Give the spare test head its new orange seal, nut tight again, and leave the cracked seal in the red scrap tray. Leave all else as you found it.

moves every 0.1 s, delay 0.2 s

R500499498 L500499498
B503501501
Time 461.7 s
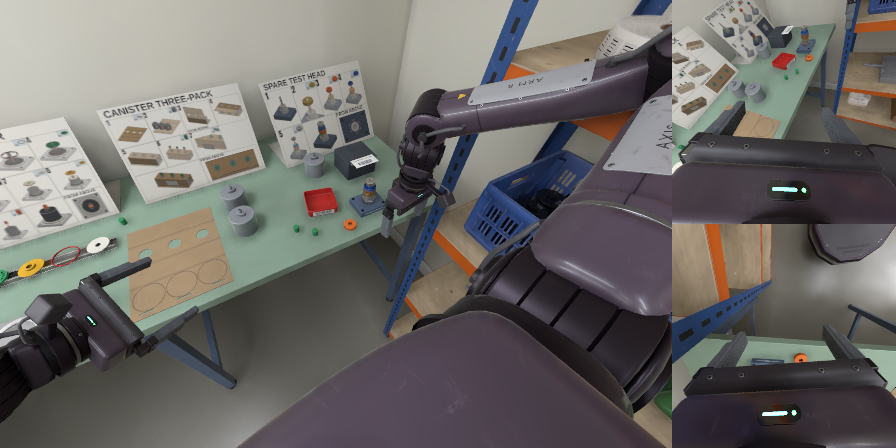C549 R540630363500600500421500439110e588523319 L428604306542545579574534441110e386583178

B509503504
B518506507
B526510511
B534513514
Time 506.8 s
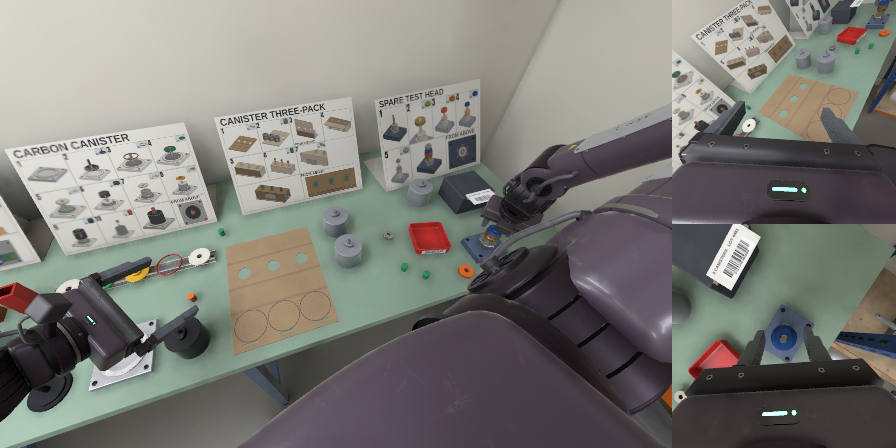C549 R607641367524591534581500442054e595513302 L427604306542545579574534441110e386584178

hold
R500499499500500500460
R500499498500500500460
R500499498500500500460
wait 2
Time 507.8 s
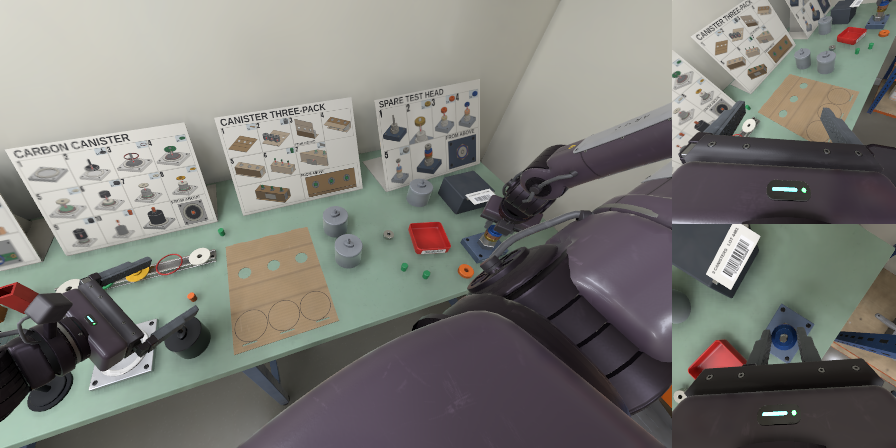C549 R607641367524591534582500442037e595514302 L427604306542545579574534441110e386584178

R500485498
R497478500
R492477502500498500500
R482481507500496500500
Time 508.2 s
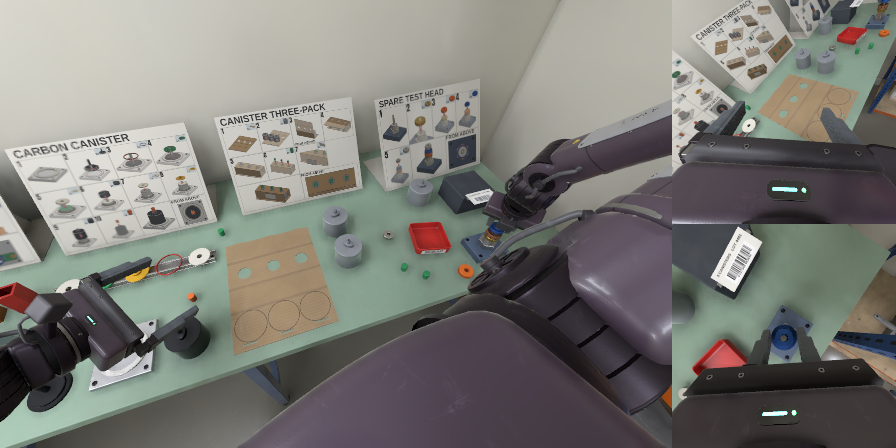C549 R607637367524591534582500442037e595512301 L427604306542545579574534441110e386584178

R469487514500495500500
R461493520500493500500
R456496522499491500500
R455497522499490500500
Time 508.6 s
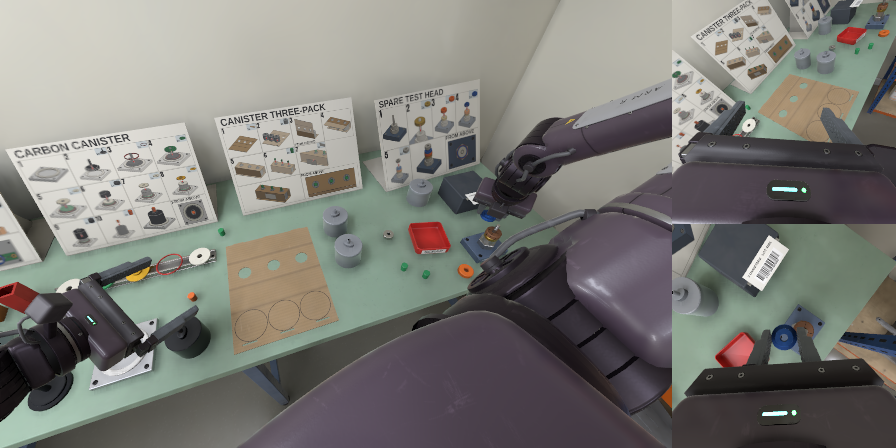C549 R597630372522591536585500447037e593508300 L427604307542545579574534441110e386584178

R455498521500489501500
R455498521500489501500
R454500521500489500500
R455504521501488500500
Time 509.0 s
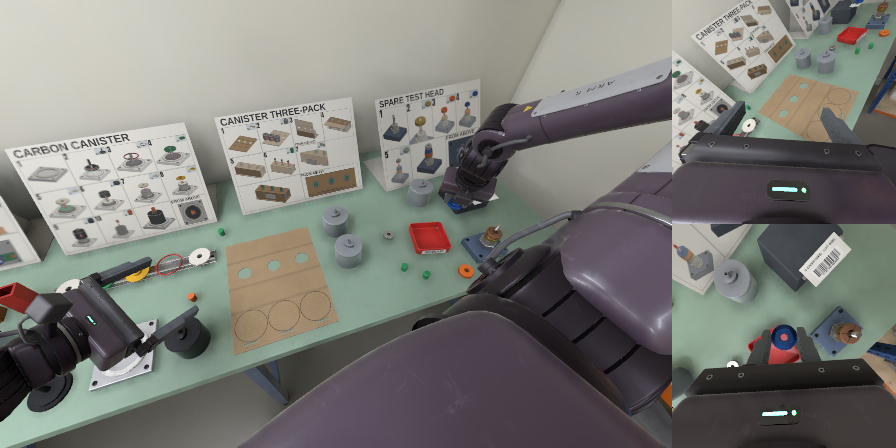C549 R577629382516591537592500462037e593514306 L428604306542545579574534441110e386584178

R455508522501488500500
R462510518501490500500
R474511512501493500500e499531515
R480510508501494501500
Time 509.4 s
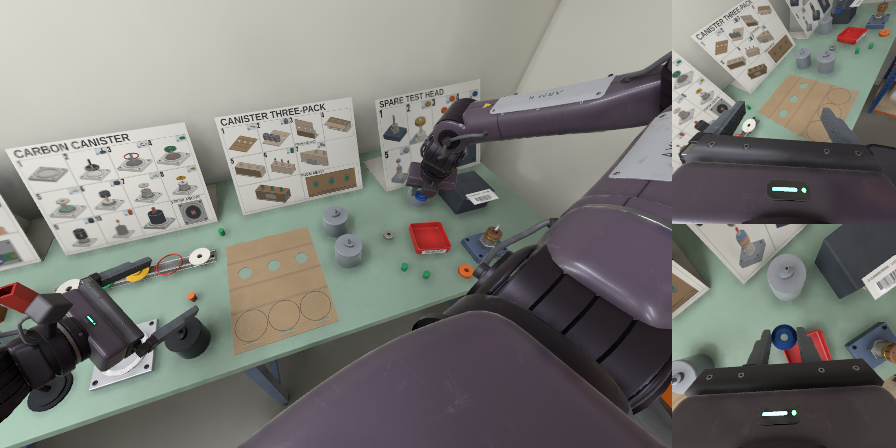C549 R557632392509591540598500479037e593526316 L428604306542545579574534441110e386583178

R483509506501495501500e499527509
R485511507501496500500e492515512
R486519506501495500500e480497518
R484526506501494500500e469486523
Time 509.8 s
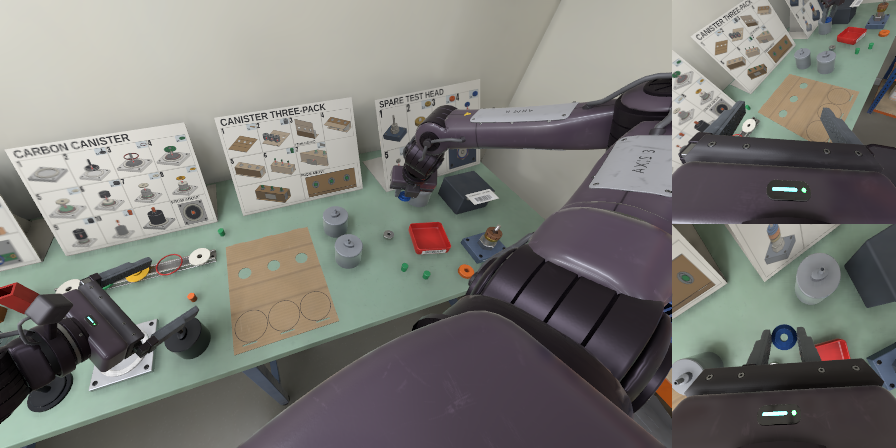C549 R548637397505591541599500487037e593539321 L428604306542545579574534441110e386583178

R484528505501494500500e469492522
R489529502500495501500
R495526500500496501500
R498520499
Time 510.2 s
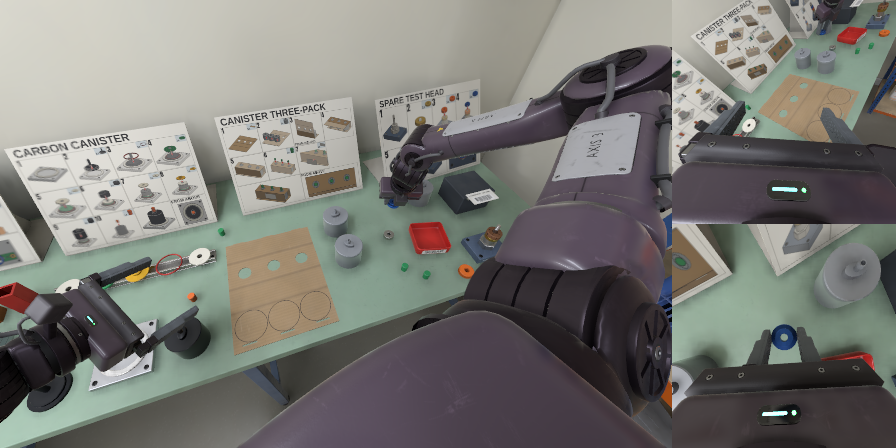C549 R543650400503591542600499495037e582536329 L428604306542545579574534441110e387583178

R500516498501499500500
R500513498
R499509498
R499504499
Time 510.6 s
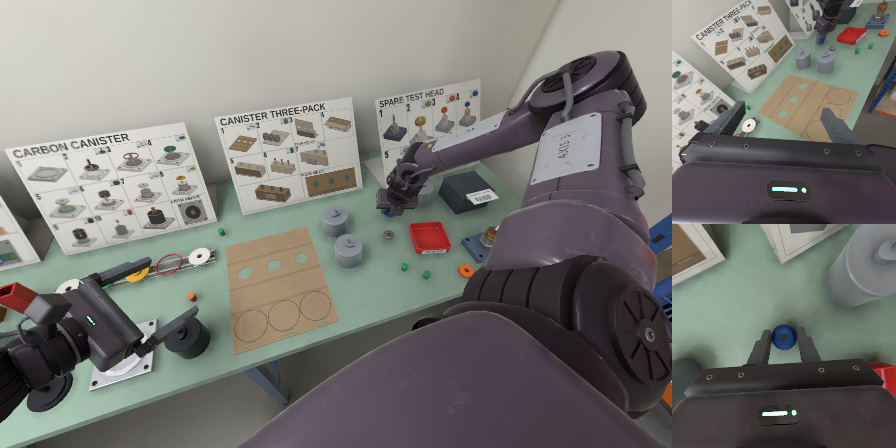C549 R542659400501591542600500498037e576539333 L428604306542545579574534441110e386583178

hold
hold
R501499498500500500520
hold
hold
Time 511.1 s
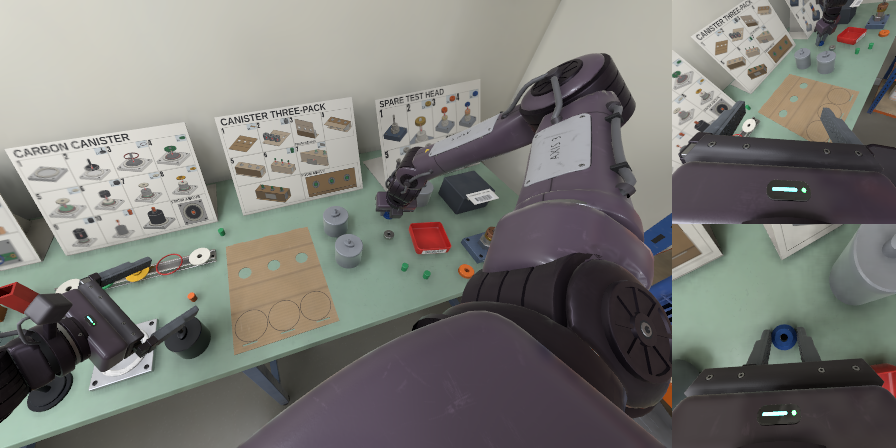C549 R542661400501590543600500498037e575540335 L428604306542545579574534441110e386583178

hold
hold
hold
R500498499
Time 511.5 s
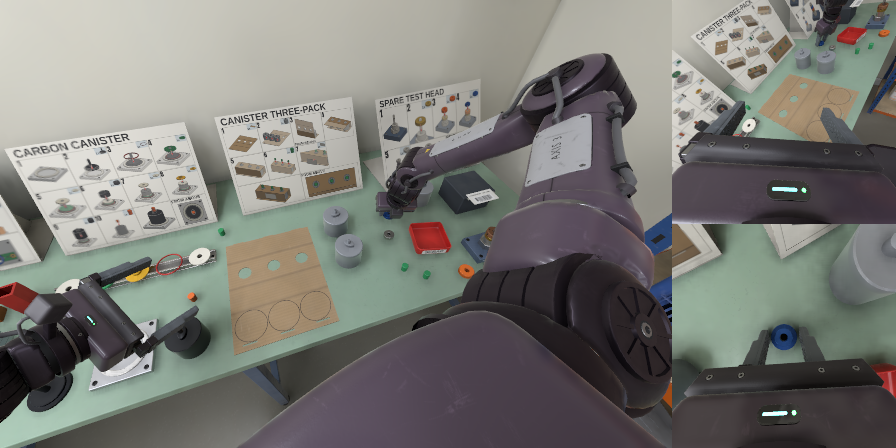C549 R542661400501591542600500498050e575540335 L428604306542545579574534441110e386583178

R500489499
R500477499500501500500
R504465497500503500500
R508457495499505500500
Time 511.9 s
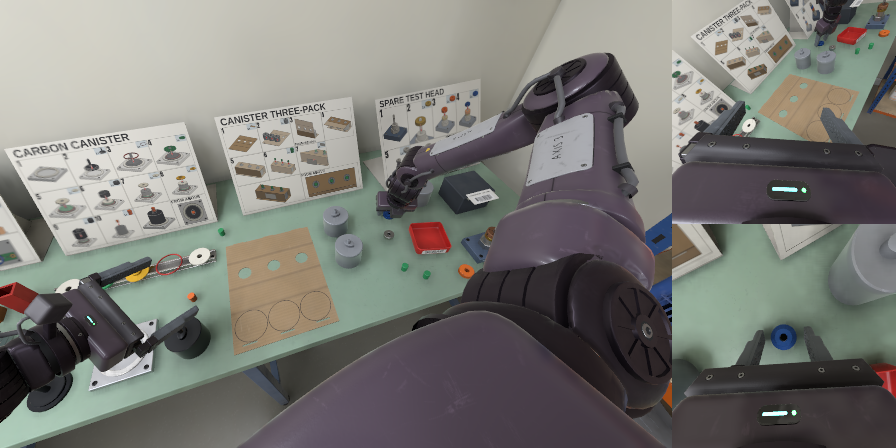C549 R542659400501591542600500498057e576539334 L428604306542545579574534441110e387583178

R512459493499506500500e528502480
R515468491499506500500e526507481
R517474490499506500500e516497485
R520475489499506500500e506478488
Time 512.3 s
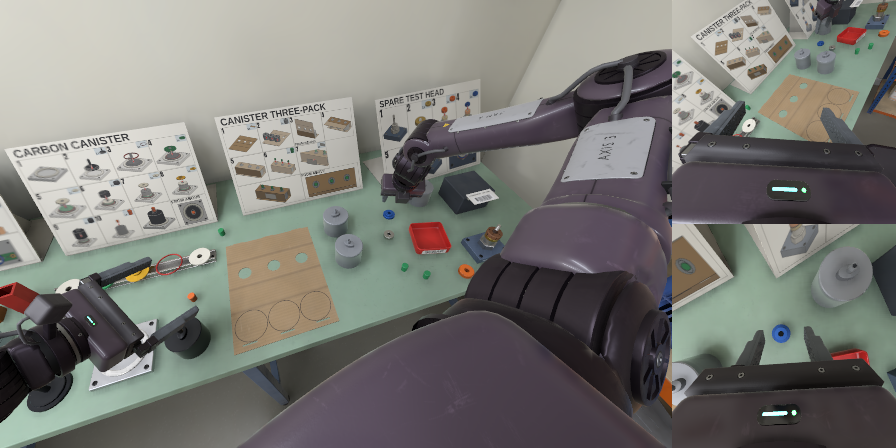C549 R545643399503591542600500492057e587537326 L428604306542545579574534441110e387583178

R528477484499508499500e502465486
R535479481499509499500
R541484477499510500500
R546489474499512500500
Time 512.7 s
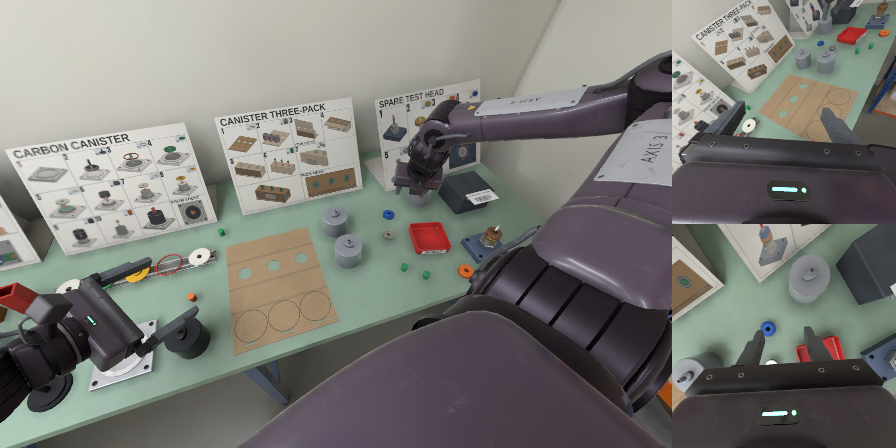C549 R554633394507591540598500481057e591529319 L428604306542545579574534441110e386584177

R549494474500512500500
R549498474500512500500
R548500474499512500500
R547500475500511500500
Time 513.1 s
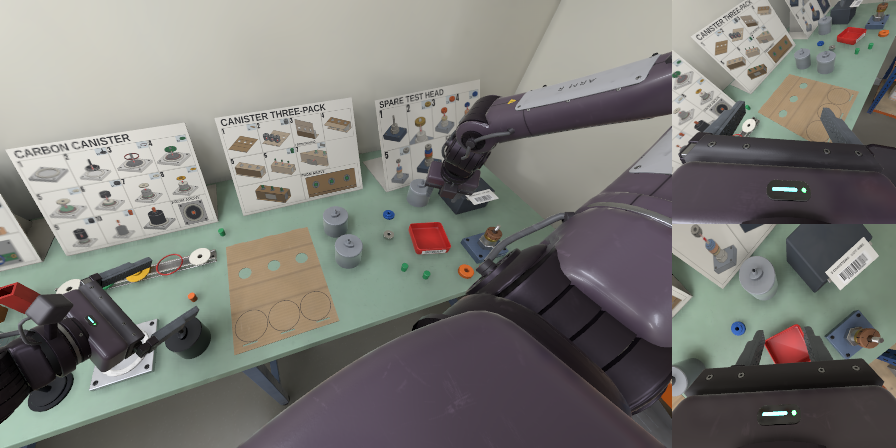C549 R573628384513592537594501465057e593516308 L428604306542545579574534441110e386584178

R548501474500510499500
R547503475500509499500
R538508479500507500500
R527515485500505500500
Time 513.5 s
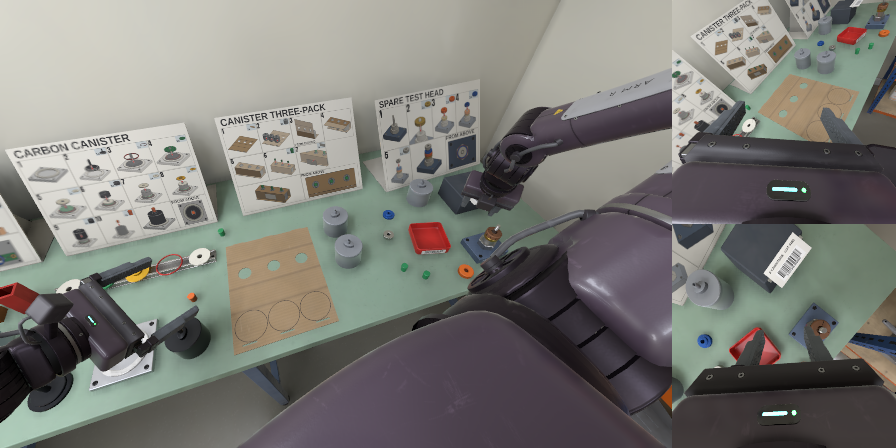C549 R595628373520592534586500449057e594509299 L427605306542545579574534441110e386584178

R514523492
R504527497500501499500
R500525499
R499520498
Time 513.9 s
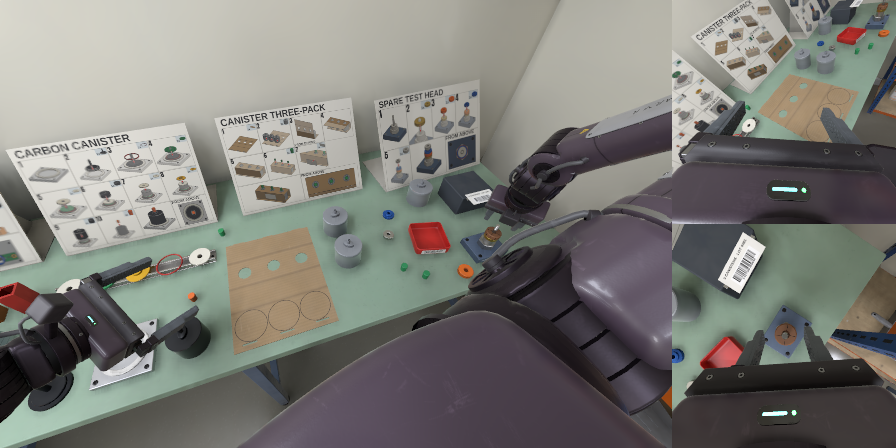C549 R607635367522592532582500443057e595511299 L427604307542545579574534441110e386584178

R499511498501500500500
R500502498
hold
hold
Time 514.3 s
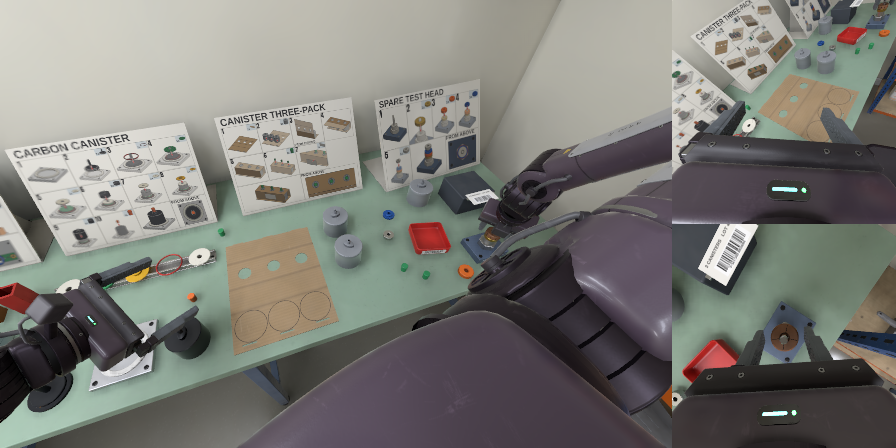C549 R607645367523592533582500442057e597517303 L427605306542545579574534441110e386584178

R499499499500500500460
R500499499500500500460
R500499499500500500460
hold
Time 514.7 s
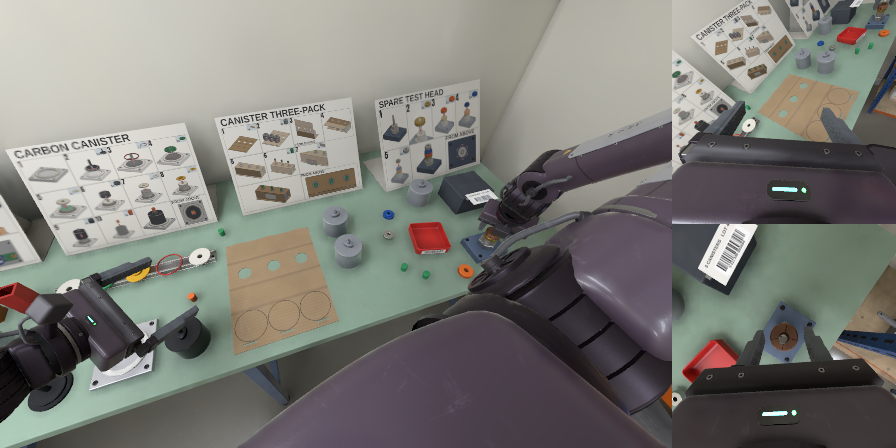C549 R607644367523592533582500442057e597517303 L427605306542545579574534441110e386584178

R500499498500500500460
R500499498500500500490
R500498499500500500490
R500490499500500500490
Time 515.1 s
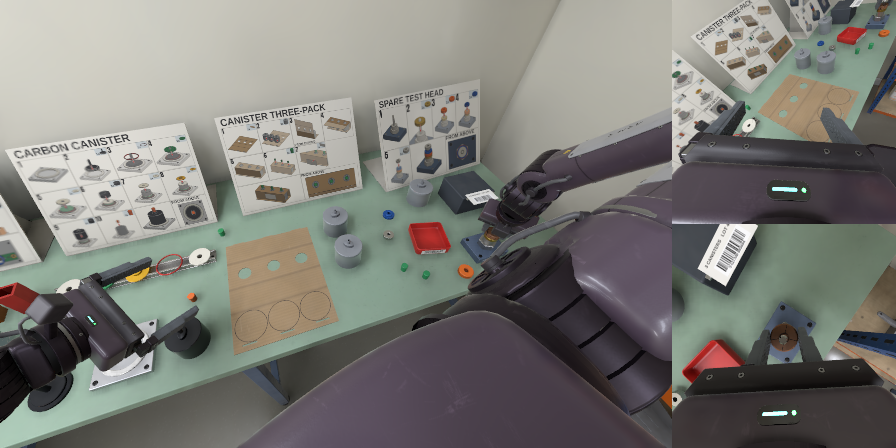C549 R607645367523592533582500442039e597517303 L427605306542545579574534441110e386584178

R500480499
R499475498
R498473498
R488477501500499500500
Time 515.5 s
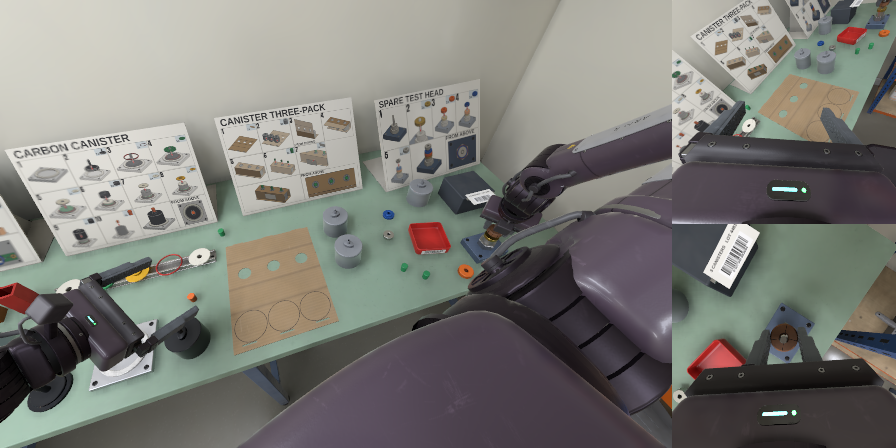C549 R607640367523592532582500442039e596514301 L427605306542545579574534441110e386584178

R476482505
R464488507500498500500
R456494509
R453500510500498500500
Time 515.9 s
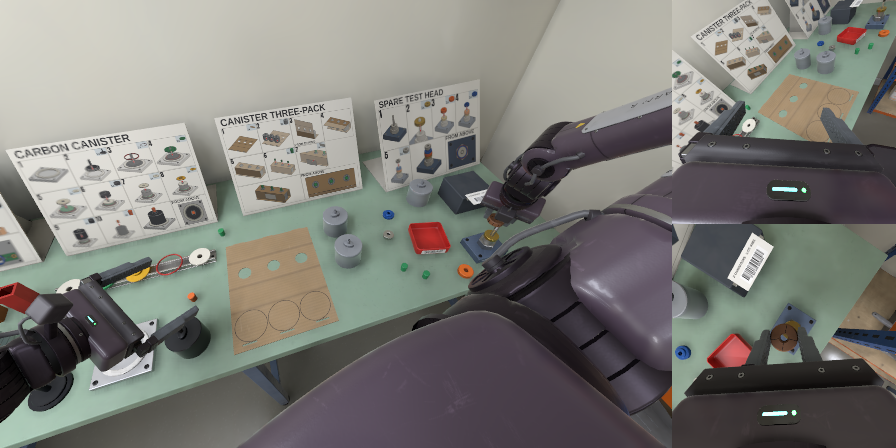C549 R602631368523592533582500443039e594508298 L427604306542545579574534441110e386584178

R453504510500497500500
R457514509500497500500
R462524508500497500500
R472532505501498500500
